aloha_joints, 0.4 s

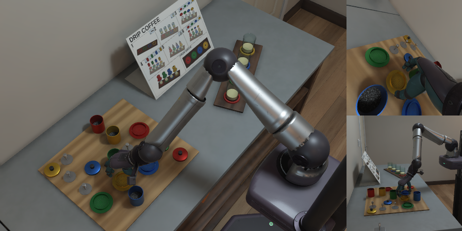R joints -4 65 43 94 -116 35 97, 546 322 913, 0 0 -100, 92 38 0, 70, tips 15 4 125, 24 90 126, 6 90 125, -10 40 66, -21 39 60. Torso joints 803. Base. Camera -35 720 2180, 39 -46 -80, -76 -65 0
[-0.069, 1.139, 0.745, 1.645, -2.017, 0.606, 1.689, 0.73, 0.015, 0.004, 0.125, 0.024, 0.090, 0.126, 0.006, 0.090, 0.125, -0.010, 0.040, 0.066, -0.021, 0.039, 0.060, 0.803, 0.000, 0.000, 0.000]

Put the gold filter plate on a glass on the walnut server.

[-0.076, 1.184, 0.733, 1.630, -2.079, 0.610, 1.732, 0.62, 0.015, 0.010, 0.125, 0.024, 0.086, 0.126, 0.007, 0.086, 0.125, -0.010, 0.041, 0.066, -0.021, 0.039, 0.059, 0.803, 0.000, 0.000, 0.000]
